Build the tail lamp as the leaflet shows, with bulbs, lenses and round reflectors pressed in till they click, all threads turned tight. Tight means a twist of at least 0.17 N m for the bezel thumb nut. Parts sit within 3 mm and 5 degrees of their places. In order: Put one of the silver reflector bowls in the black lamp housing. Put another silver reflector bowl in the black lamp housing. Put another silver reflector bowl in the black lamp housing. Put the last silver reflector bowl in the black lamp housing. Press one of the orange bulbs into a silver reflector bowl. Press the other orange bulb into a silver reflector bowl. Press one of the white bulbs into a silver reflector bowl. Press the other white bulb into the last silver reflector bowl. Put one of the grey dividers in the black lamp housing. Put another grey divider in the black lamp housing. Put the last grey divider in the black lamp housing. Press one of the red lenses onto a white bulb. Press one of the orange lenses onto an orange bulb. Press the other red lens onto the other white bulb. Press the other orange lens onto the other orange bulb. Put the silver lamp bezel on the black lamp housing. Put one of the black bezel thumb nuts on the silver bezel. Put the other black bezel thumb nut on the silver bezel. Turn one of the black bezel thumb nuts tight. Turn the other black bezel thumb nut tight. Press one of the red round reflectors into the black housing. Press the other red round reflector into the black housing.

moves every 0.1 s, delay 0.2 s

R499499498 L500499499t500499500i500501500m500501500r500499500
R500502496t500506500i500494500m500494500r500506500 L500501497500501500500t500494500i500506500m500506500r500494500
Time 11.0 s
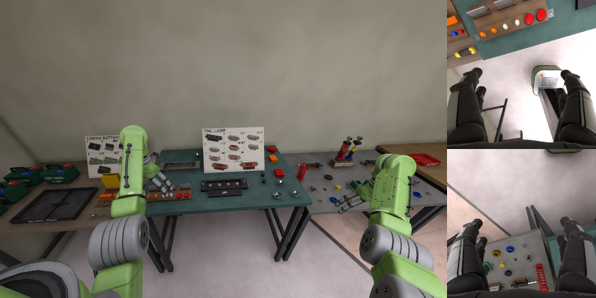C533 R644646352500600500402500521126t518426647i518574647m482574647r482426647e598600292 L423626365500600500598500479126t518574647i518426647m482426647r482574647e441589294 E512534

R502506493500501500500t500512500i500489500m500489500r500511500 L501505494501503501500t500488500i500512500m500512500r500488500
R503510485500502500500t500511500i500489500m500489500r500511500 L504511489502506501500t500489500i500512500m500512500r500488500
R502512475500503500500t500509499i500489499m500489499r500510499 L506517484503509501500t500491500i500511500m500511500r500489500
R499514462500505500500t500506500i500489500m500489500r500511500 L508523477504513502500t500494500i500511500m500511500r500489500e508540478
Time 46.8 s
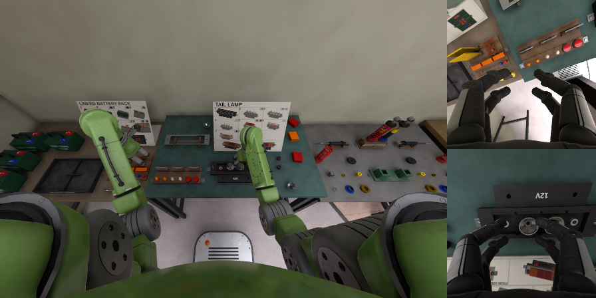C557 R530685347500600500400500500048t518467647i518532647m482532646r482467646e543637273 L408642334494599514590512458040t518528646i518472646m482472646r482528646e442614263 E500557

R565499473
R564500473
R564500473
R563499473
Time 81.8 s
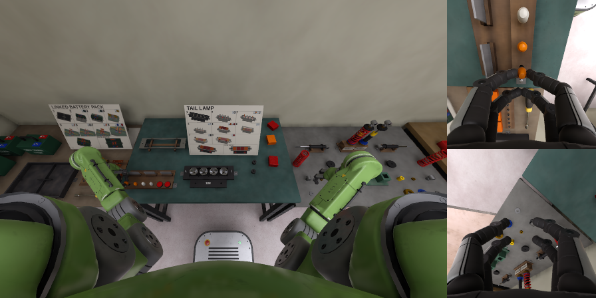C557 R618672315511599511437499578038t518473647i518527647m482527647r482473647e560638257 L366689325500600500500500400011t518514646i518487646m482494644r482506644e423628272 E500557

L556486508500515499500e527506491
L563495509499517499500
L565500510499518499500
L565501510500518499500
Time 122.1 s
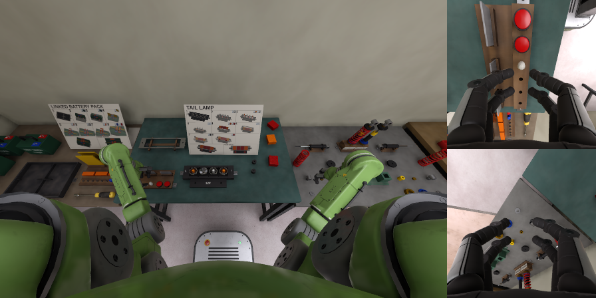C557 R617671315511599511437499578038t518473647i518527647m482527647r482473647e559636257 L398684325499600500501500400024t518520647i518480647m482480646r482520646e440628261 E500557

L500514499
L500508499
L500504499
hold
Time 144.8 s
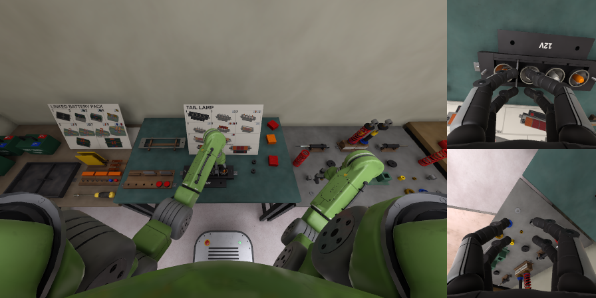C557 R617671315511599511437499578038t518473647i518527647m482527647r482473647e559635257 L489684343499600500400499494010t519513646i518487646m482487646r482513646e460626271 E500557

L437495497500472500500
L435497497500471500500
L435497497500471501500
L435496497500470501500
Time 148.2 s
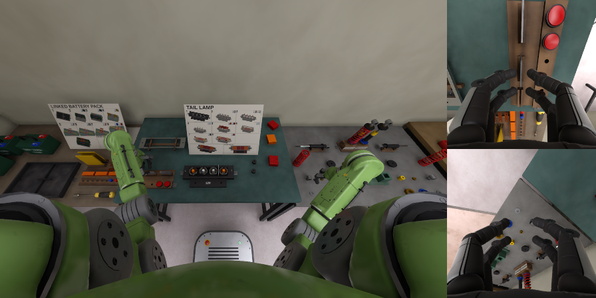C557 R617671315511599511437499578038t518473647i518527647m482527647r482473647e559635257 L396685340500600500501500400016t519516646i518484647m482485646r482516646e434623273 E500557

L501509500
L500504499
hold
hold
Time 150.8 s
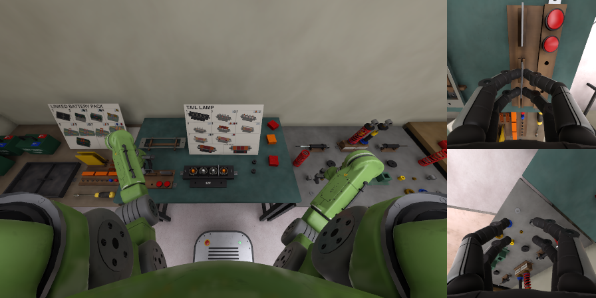C557 R617671315511599511437499578038t518473647i518527647m482527647r482473647e559635257 L397683340499600500499500400000t519508646i518494646m482493646r482507646e435622272 E500557

L565495501500534502500
L568500501501536502500
L568501501501536501500
L568501501501535501500
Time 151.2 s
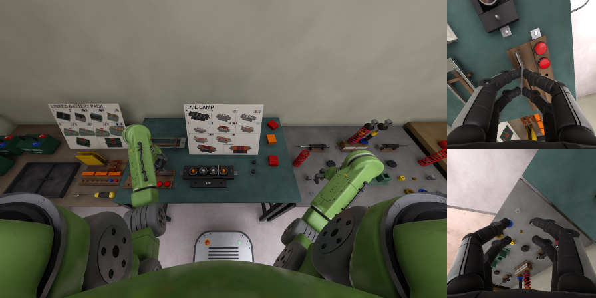C557 R617671315511599511437499578038t518473647i518527647m482527647r482473647e559635257 L420674341496600501457500410000t519508646i518494646m482493646r482507646e444622267 E500557

L568501501501536500500
L568502500501536500500
L566502500502535500500
L558505501502531499500
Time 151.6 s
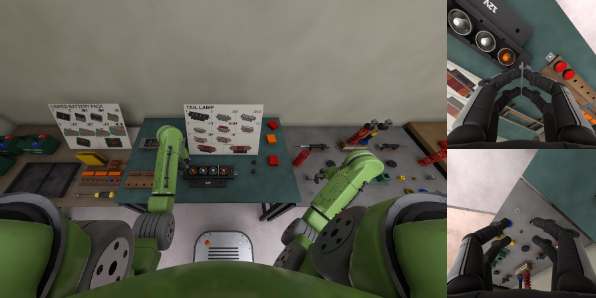C557 R617671315511599511437499578038t518473647i518527647m482527647r482473647e559635257 L446675342495600505421499439000t519508646i518494646m482493646r482507646e450624262 E500557

L547509500502526499500
L529515500501519499500
L513518499501512499500
L504514499501506499500
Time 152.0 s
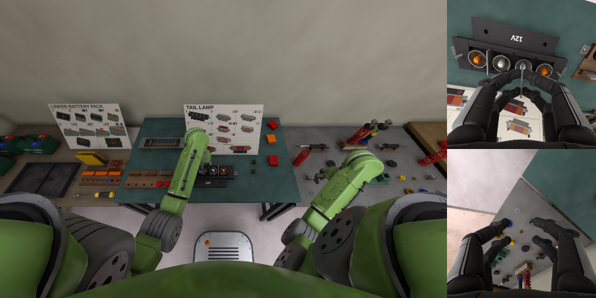C557 R617671315511599511437499578038t518473647i518527647m482527647r482473647e559635257 L474677343497599510401499487000t519508646i518494646m482493646r482507646e454625263 E500557

L500508499500503499500
L499504499
hold
L500499499
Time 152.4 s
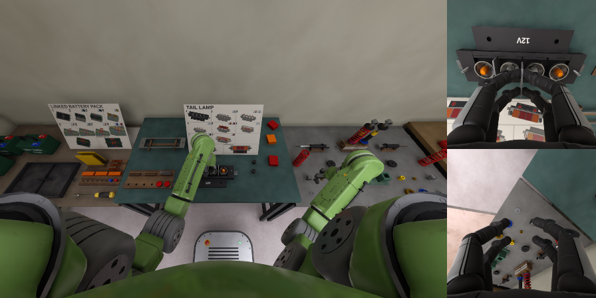C557 R617671315511599511437499578038t518473647i518527647m482527647r482473647e559635257 L478683343499599510400499499000t519508646i518494646m482493646r482507646e455628263 E500557

hold
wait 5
L498500499
hold
hold
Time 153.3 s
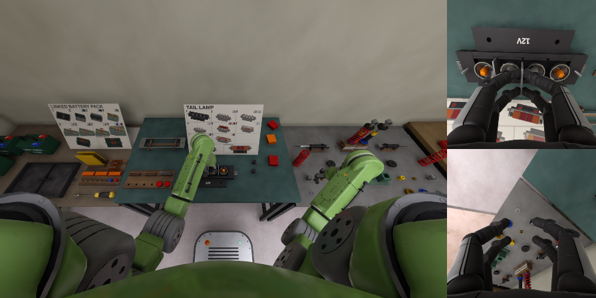C557 R617671315511599511437499578038t518473647i518527647m482527647r482473647e559635257 L478683343500599510400500499000t519508646i518494646m482493646r482507646e455628263 E500557

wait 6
L500500499
L499502498501499500500
L499503498
L499504498500499500500
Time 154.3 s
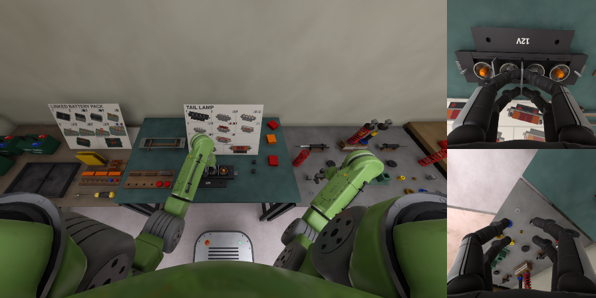C557 R617671315511599511437499578038t518473647i518527647m482527647r482473647e559635257 L478683343500599510400500499000t519508646i518494646m482493646r482507646e455628263 E500557

L499504498
L499504498
L499504499
L499504499
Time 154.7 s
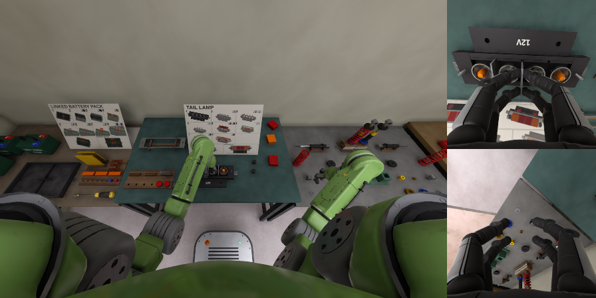C557 R617671315511599511437499578038t518473647i518527647m482527647r482473647e559635257 L478685342499599511400500498000t519508646i518494646m482493646r482507646e455628262 E500557

L499503499
L500501497
L500501498499500500500
L499502500496500500500
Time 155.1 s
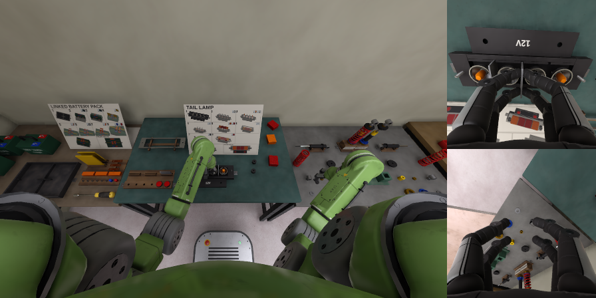C557 R617671315511599511437499578038t518473647i518527647m482527647r482473647e559635257 L478687342499599511400500498000t519508646i518494646m482493646r482507646e454629262 E500557

L499502502494500500500
L499503503493500500500
L499503502495500500500
L499503501
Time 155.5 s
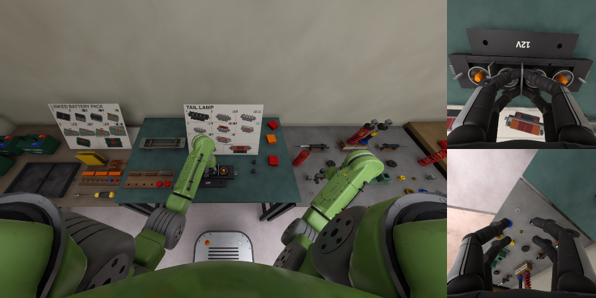C557 R617671315511599511437499578038t518473647i518527647m482527647r482473647e559635257 L478688342499600504400499498000t519508646i518494646m482493646r482507646e455628265 E500557

L499504499
L499504499
L500503499
hold
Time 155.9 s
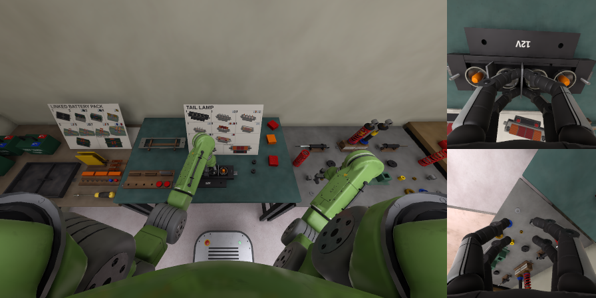C557 R617671315511599511437499578038t518473647i518527647m482527647r482473647e559635257 L478690343499600501400499498000t519508646i518494646m482493646r482507646e456627268 E500557

L499501499
hold
hold
Lt500494497i500509496m500508496r500491496
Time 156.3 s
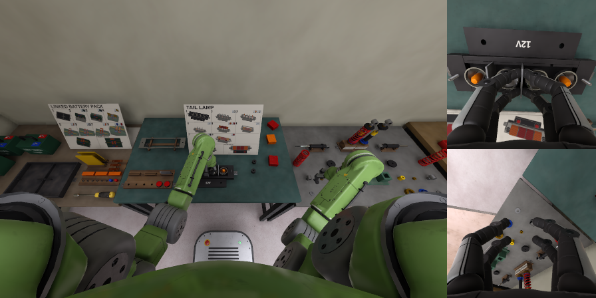C557 R617671315511599511437499578038t518473647i518527647m482527647r482473647e559635257 L478691343499600501400499498000t519508646i518494646m482493646r482507646e456628268 E500557

L499500499t500499500i500501500m500501500r500499500
L499499499t500501500i500499500m500499500r500501500
Lt500502500i500499500m500499500r500501500
L500497499t500502500i500498500m500498500r500502500
L499492499500499500500t500502500i500498500m500498500r500502500
L494483499500495500500t500505500i500493500m500494500r500506500
L486476498500488500500r500506500
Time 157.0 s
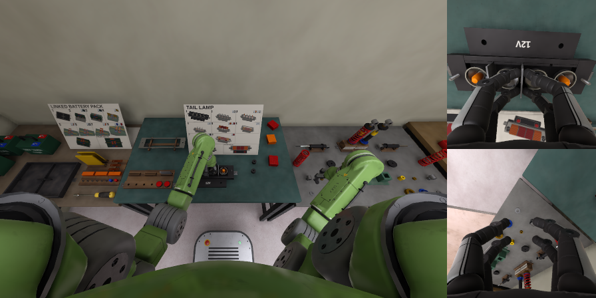C557 R617671315511599511437499578038t518473647i518527647m482527647r482473647e559635257 L478690343499600501400499498003t519510646i518491647m482491646r482509646e456627268 E500557

L469478498500476500500m500495500
L452485497500464500500t500502500i500497500
L441490496500456499500
L435492496500451500500
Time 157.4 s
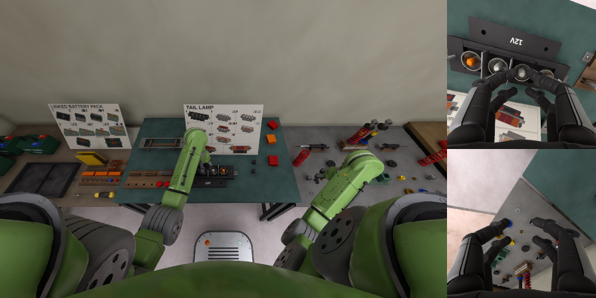C557 R617671315511599511437499578038t518473647i518527647m482527647r482473647e559635257 L468681342499600501404499471014t519515646i518485647m482485646r482515646e454625267 E500557

L433494497500450500500
L435495497500452500500
L442496496500457501500
L451498497500463501500
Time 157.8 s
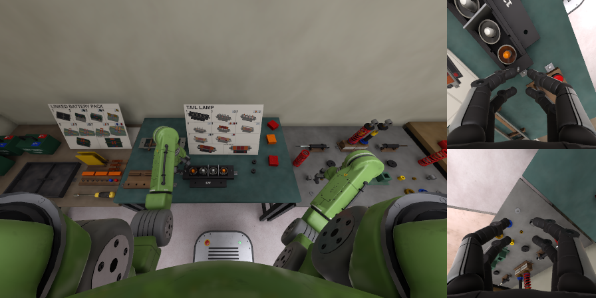C557 R617671315511599511437499578038t518473647i518527647m482527647r482473647e559635257 L441678341500600501448501415016t519516646i518484647m482484646r482516646e448622264 E500557

L463502498500473501500
L475507498500483501500
L487508499500491501500
L496506499500496501500
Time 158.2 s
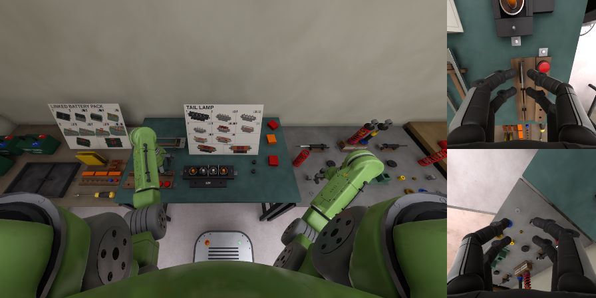C557 R617671315511599511437499578038t518473647i518527647m482527647r482473647e559635257 L423678340500600500492500400016t519516646i518484647m482484646r482516646e444620266 E500557

hold
hold
hold
hold
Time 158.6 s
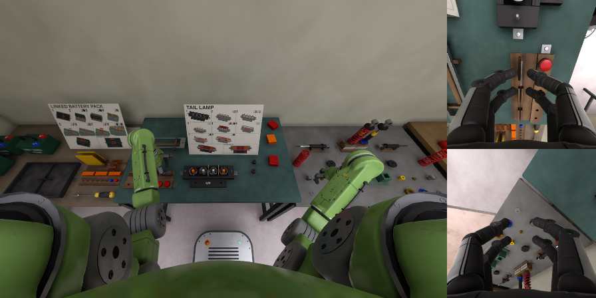C557 R617671315511599511437499578038t518473647i518527647m482527647r482473647e559635257 L420680340499600500501500400016t519516646i518484647m482484646r482516646e443620266 E500557

hold
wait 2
L499503499
L499508499
L499514499500500499500
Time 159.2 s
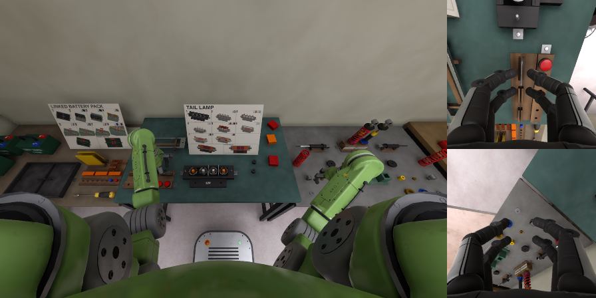C557 R617671315511599511437499578038t518473647i518527647m482527647r482473647e559635257 L420680340499600500501500400016t519516646i518484647m482484646r482516646e443620266 E500557

Re500499500 L499518499e499510501
L499518499
L500514499
L500508499
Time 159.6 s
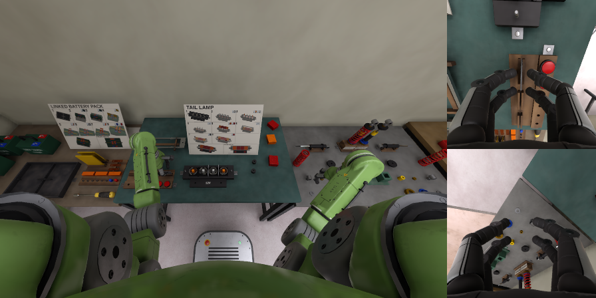C557 R617671315511599511437499578038t518473647i518527647m482527647r482473647e559634257 L419686340500600500501500400016t519516646i518484647m482484646r482516646e443623267 E500557

L500504499
L500501499
hold
hold
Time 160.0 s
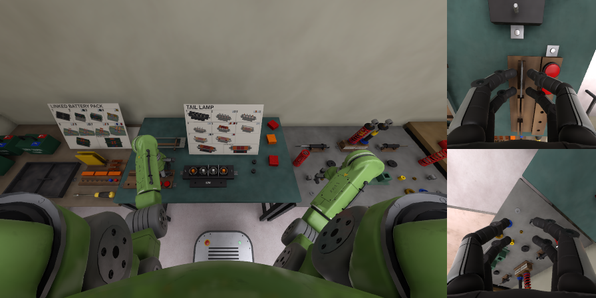C557 R617671315511599511437499578038t518473647i518527647m482527647r482473647e559634257 L419690340500600500501500400016t519516646i518484647m482484646r482516646e443624267 E500557

hold
Lt500496500i500505500m500504500r500495500
hold
Lt500496500i500505500m500504500r500495500
Lt500496500i500505500m500504500r500495500
Lt500496500i500505500m500504500r500495500
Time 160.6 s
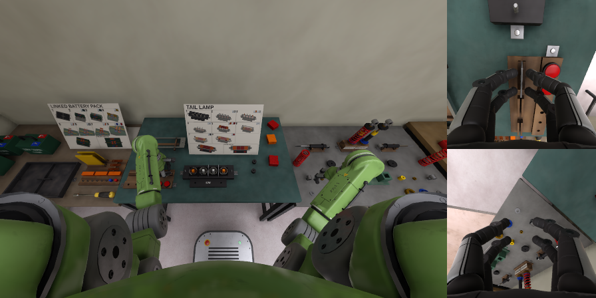C557 R617671315511599511437499578038t518473647i518527647m482527647r482473647e559634257 L419690340500600500501500400010t519513646i518487647m482487646r482513647e443624267 E500557

Lt500496500i500505500m500504500r500495500
Lt500496500i500505500m500504500r500495500
Lt500501500i500500499m500502500r500500499
Lt500497498i500507496m500506497r500493496
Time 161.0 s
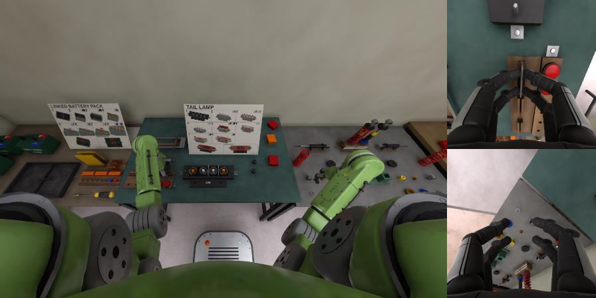C557 R617671315511599511437499578038t518473647i518527647m482527647r482473647e559634257 L419690340500600500501500400001t519509646i518492647m482491647r482508647e443624267 E500557

Lt500492496i500514493m500512494r500487493
Lt500489495i500517492m500516492r500482492
Lm500514493r500483492
Lm500514493
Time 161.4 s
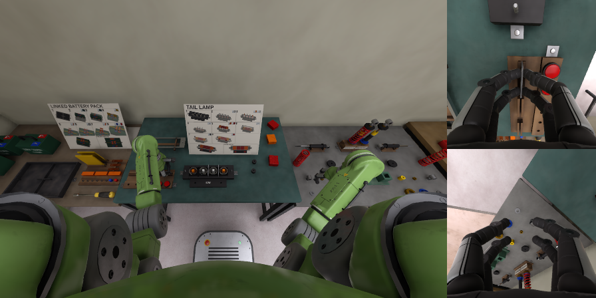C557 R617671315511599511437499578038t518473647i518527647m482527647r482473647e559634257 L419690340500600500501500400000t519508646i518493646m482493646r482507646e443624267 E500557

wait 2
L499494499
L499487499500502500500
L500477499500508500500
L503469500500517501500
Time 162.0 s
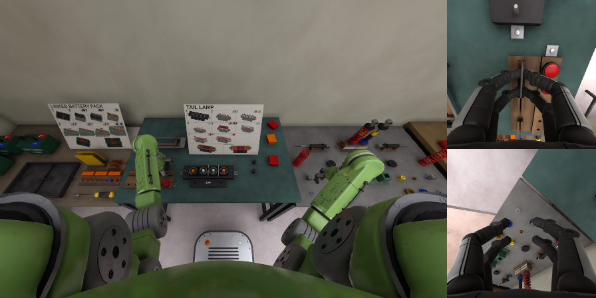C557 R617671315511599511437499578038t518473647i518527647m482527647r482473647e559634257 L419689340500600500501500400000t519507646i518493646m482493646r482506646e443624267 E500557

L517469500500529502500
L535475500500539502500
L549485501501544502500
L556495501502546502500
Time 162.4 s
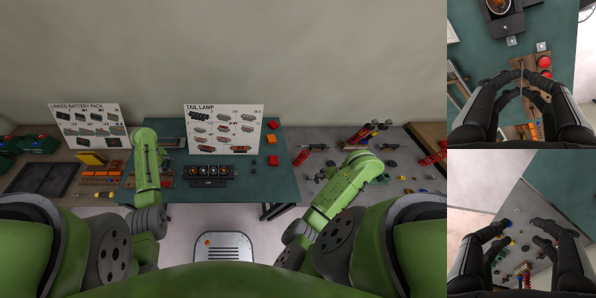C557 R617670315511599511437499578038t518473647i518527647m482527647r482473647e559634257 L424677340498600501468500405000t519507646i518493646m482493646r482506646e444621266 E500557

L558500501502547502500
L558502501502547501500
L550505501502542500500
L539510501502535500500
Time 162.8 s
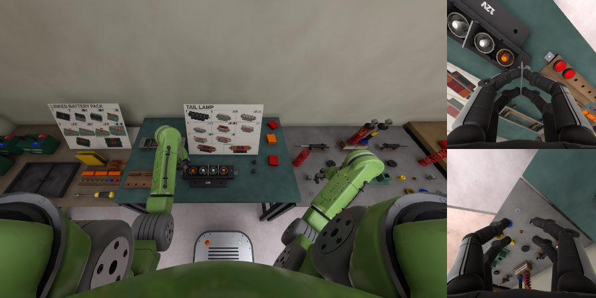C557 R617671315511599511437499578038t518473647i518527647m482527647r482473647e559634257 L445674341496600505419500441000t519507646i518493646m482493646r482506646e449622262 E500557

L524515501502525499500
L511518499501517499500
L503513499501509499500
L500507499501504499500
